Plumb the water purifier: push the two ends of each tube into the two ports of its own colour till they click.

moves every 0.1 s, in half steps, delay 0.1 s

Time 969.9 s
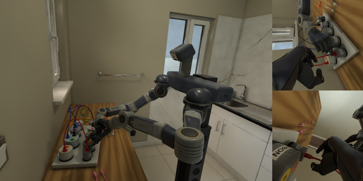C515 R439638447444540428579501439019t515523624i515570625m507543574r490540566l478539559e501619553 L454614430434572478532501405011t518471607i517435608m506457574r490460566l479461560e549571361

R532484544 L517416475517450471500e489436515
R537484544 L533444450518450473500e514478496
R537484544 L549472427519452479500e538502483
R538484543 L558490411520452481500e560512472
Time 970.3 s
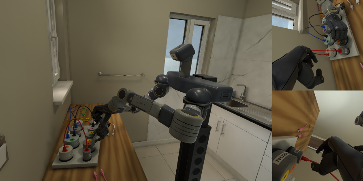C515 R447634458443540428579501438019t515523624i515570625m507543574r490540566l479539560e509622564 L459596422464588469567501426011t518471607i517434608m506457574r490460566l479461560e550558362

R538486543 L561496406520452486500e564528472
R540488544501498498500 L560496408520454489500
R540490544503498499500 L559494409519454490500
R540494544504496498500 L559494409519452490500
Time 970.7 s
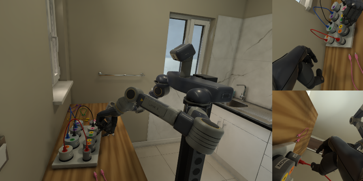C515 R454632466444540428579501439019t515523624i515570625m507543574r490540566l479539560e515624569 L471595404482594473587503451011t518471607i517434608m506457574r490460566l479461560e562563357

R541494542504496498500 L562496409518452492500e577504491
R542496540504496498500 L562496409517454494500e579502495
R543498541505496496500 L562494409516454496500e576502500
R543498541505496496500e533498526 L562494409513452498500e574502503
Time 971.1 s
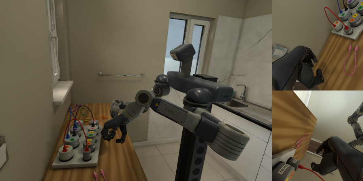C515 R464631476446544428581501441019t515523624i515570625m507543574r490540566l479539560e526625575 L486594382496599484599502489011t518471607i517434608m506457574r490460566l479461560e584565355

R542498540505496496500e534498524 L562496409512452500500e571504509
R542498540505496496500e536498521 L564494410512454500500e567504511
R543500541505494496500e538500517 L564496410511454502500e562504513
R543498541504494498500e538498517 L564496410508452502500e556500516
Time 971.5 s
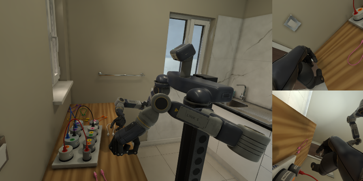C515 R474631485450547428582501443019t515523624i515570625m507543574r490540566l479539560e535625580 L499593362500600494597501525011t518471607i517434608m506457574r490460566l479461560e600566357

R542498540504496498500e538496517 L564496410506452501500e548498516
R542498540505496496500 L563494411504452500500e544492516
R543498541505496496500 L563494411502454501500e535490515
R542500540505496496500 L564494412502454501500e533494514
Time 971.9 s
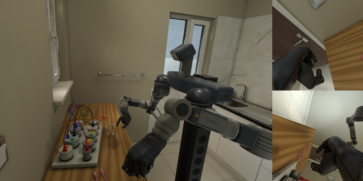C515 R482630492453550428584500445019t515523624i515570625m507543574r490540566l479539560e542625582 L511593345500600499584500554011t518471607i517434608m506457574r490460566l479461560e608565360

R539500536504496498500 L564496412502452501500e525492512
R535498532504496498500 L559496418500456500500e516488509
R526498527504496498500 L549496431500464500500
R518500517 L533496454500474500500
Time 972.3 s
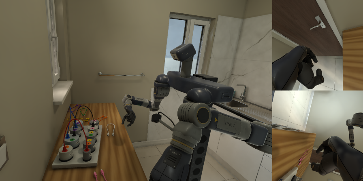C515 R491630501456554428585500448019t515523624i515570625m507543574r490540566l479539560e552623585 L525592323500600501558500581011t518471607i517434608m506457574r490460566l479461560e614563363

R509500508 L515498481
hold
hold
hold
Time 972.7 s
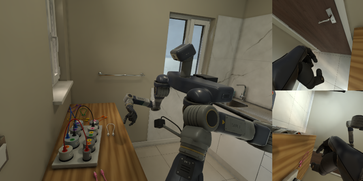C515 R493630502457554428586500449019t515523624i515570625m507543574r490540566l479539560e553623585 L528592319500600501551499586011t518471607i517434608m506457574r490460566l479461560e614563363

L503498502
B500499499
B501493491
R501500503 B503483477
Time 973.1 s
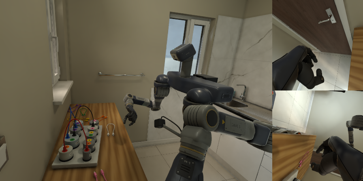C515 R493630502457555428586500448019t515523624i515570625m507543574r490540566l479539560e553623587 L528592319500600501552500586011t518471607i517434608m506457574r490460566l479461560e613563364

B506471462
L494492515 B507461449
B508453438
B508449432
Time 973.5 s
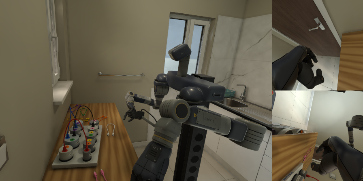C515 R490631527448555434578500438019t515523624i515570625m507543574r490540566l479539560e562623605 L501592341500600501562500578011t518471607i517434608m506457574r490460566l479461560e588563376

B508447430
B507449432
B507454438
B506462448
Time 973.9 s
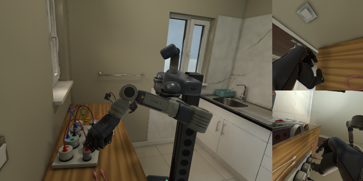C515 R491631563437555445566500425019t515523624i515570625m507543574r490540566l479539560e575623623 L468592378500600500575500566011t518471607i517434608m506457574r490460566l479461560e564563393

B505472461
B503483477
B502493490
B505493489
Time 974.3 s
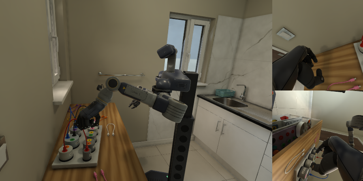C515 R496631587430554453556500417019t515523624i515570625m507543574r490540566l479539560e587623636 L451591407500600500583500556011t518471607i517434608m506457574r490460566l479461560e548563408

B511486475
B518475458
B523466445
B527459437
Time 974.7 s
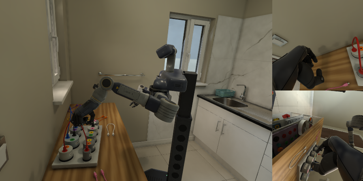C515 R498630600426555460548501412019t515523624i515570625m507543574r490540566l479539560e594623645 L436592424500600502588499548011t518471607i517434608m506457574r490460566l479461560e529563423

B529456432
B528456430
B526458433
B524463441
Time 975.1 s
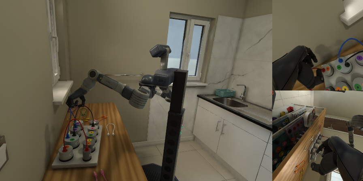C515 R504631634420555474531500405019t515523624i515570625m507543574r490540566l479539560e605623657 L411592472500600500595500531011t518471607i517434608m506457574r490460566l479461560e506563448

B520470452
B514479465
B508489481
B505496491
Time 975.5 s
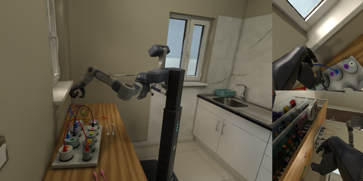C515 R516631660417554486516500401019t515523624i515570625m507543574r490540566l479539560e619623666 L399591515500600500599500516011t518471607i517434608m506457574r490460566l479461560e487563476

B510495486
B520489470
B531482454
B539476442
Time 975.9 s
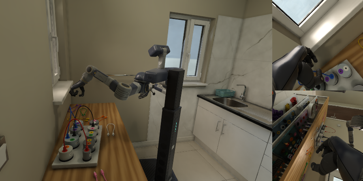C515 R518630665416554493509501400019t515523624i515570625m507543574r490540566l479539560e622623669 L392592528500600502600500510011t518471607i517434608m506457574r490460566l479461560e475563491

B545472434
B547471431
B545471432
B541474437
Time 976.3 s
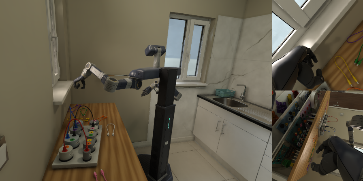C515 R529631697417555509489500401019t515523624i515570625m507543574r490540566l479539560e631623677 L378592588501600500599500489011t518471607i517434608m506457574r490460566l479461560e452563532

B535478445
B528483458
B518489473
B507496489
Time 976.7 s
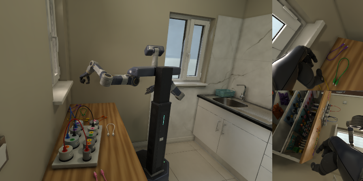C515 R540631715419554520476500403019t515523624i515570625m507543574r490540566l479539560e638623680 L376592628500600500597500475011t518471607i517434608m506457574r490460566l479461560e443563557

hold
hold
hold
hold
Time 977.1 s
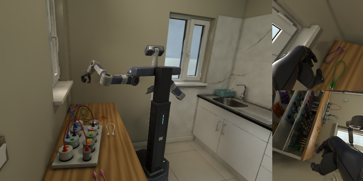C515 R542630716419554522474500403019t515523624i515570625m507543574r490540566l479539560e639623681 L376591632500600501597500474011t518471607i517434608m506457574r490460566l479461560e442563561

hold
hold
hold
hold
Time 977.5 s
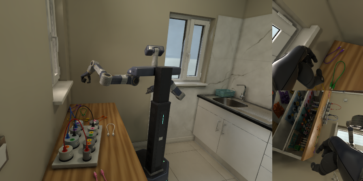C515 R542631717419555522474500404019t515523624i515570625m507543574r490540566l479539560e639623681 L376592633501600500596500474011t518471607i517434608m506457574r490460566l479461560e441563562

hold
L489522498
L478546499
L466568494
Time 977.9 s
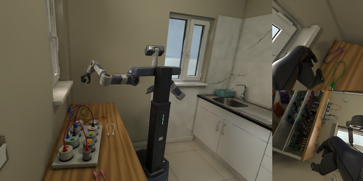C515 R542630716419554522474500404019t515523624i515570625m507543574r490540566l479539560e639623681 L375594633500600500596500474011t518471607i517434608m506457574r490460566l479461560e441564562

L461580491e493538505
L459586490500498500500
L458584492
L457584494
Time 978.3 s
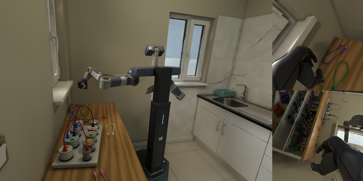C515 R542631716419555522474500404019t515523624i515570625m507543574r490540566l479539560e639623681 L366610632501600500597499474011t518471607i517434608m506457574r490460566l479461560e439573563

L458586492e494542515
L458586492501498503500e492536518
L458584492
L458584492499498502500
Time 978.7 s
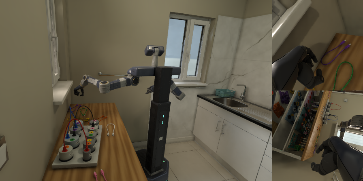C515 R542630717419555522474500404019t515523624i515570625m507543574r490540566l479539560e639623681 L356630630501600500597499475011t518471607i517434608m506457574r490460566l479461560e437582567

L458584492
L457584494e485532538
L458580492
L465568493
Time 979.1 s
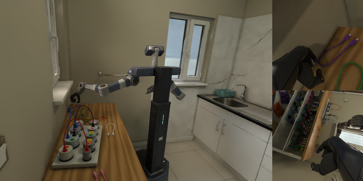C515 R542630717419555522474500404019t515523624i515570625m507543574r490540566l479539560e639623681 L347649629501600500597499476011t518471607i517434608m506457574r490460566l479461560e434591575

L474554497501498503500
L488528497
L497506498
hold
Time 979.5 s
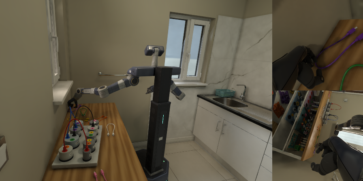C515 R542631717419555522474500404019t515523624i515570625m507543574r490540566l479539560e639623681 L340661628500600500597500476011t518471607i517434608m506457574r490460566l479461560e432596582

hold
hold
hold
L502496501
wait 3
L504514514
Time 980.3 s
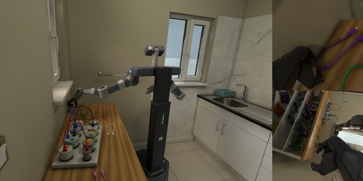C515 R542630716419555522474500404019t515523624i515570625m507543574r490540566l479539560e639623681 L340661628500600500597500476011t518471607i517434608m506457574r490460566l479461560e432596582

L507532525
L507540525
L504536516500498500500
L504532509
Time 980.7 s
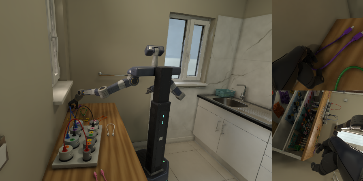C515 R542631717419555522474500404019t515523624i515570625m507543574r490540566l479539560e639623681 L341666632500600500597500476011t518471607i517434608m506457574r490460566l479461560e432599585

L502526501
L501514498
L503504499
hold
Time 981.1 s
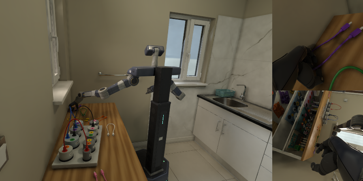C515 R542630716419554522474500404019t515523624i515570625m507543574r490540566l479539560e639623681 L341672634500600500597500477011t518471606i518435607m506457574r490460566l479461560e432602588

hold
Lt500495500i501504501
hold
Li501504501
Li500505500
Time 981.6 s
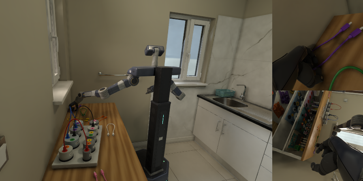C515 R542631717419554522474500404019t515523624i515570625m507543574r490540566l479539560e639623681 L341672634500600500597500477005t518467606i518438608m506457574r490460566l479461560e432602588

Lt500499500i500505500
Lt500499500i500505500
Lt500498500i500504500
Lt500497500i501504501
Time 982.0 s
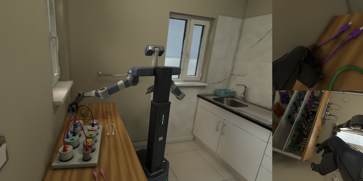C515 R542631717419554522474500404019t515523624i515570625m507543574r490540566l479539560e639623681 L341672634500600500597500477001t518466606i518443607m506457574r490460566l479461560e432602588

Lt500497500i501504501
Lt500497500i501504500
Lt500497500i500505500
Lt500497500
Lt500496499i500505499
Lt500499499i500501499
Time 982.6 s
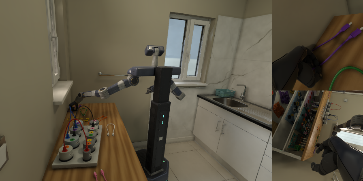C515 R542631717419554522474500404019t515523624i515570625m507543574r490540566l479539560e639623681 L341672634500600500597500477000t517463607i519447609m506457574r490460566l479461560e432602588

Lt501489493i502510493m500500499r500500499l500500499
Lt503480486i504518486m500500497r500500497l501500497
Lt504473479i506524479
Lt504474480m500500497r500500497
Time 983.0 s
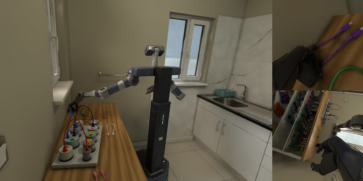C515 R542631716419554522474500404019t515523624i515570625m507543574r490540566l479539560e639623681 L341672634500600500597500477000t518462606i520447608m506457572r490460564l479461558e432602588

L504498498m500500497r500500497l501500497
L504490498i506524480m500500497e496488495
L504476498500502500500m500500497r500500497
L504462500499508502500m500500497r500499497l500500498
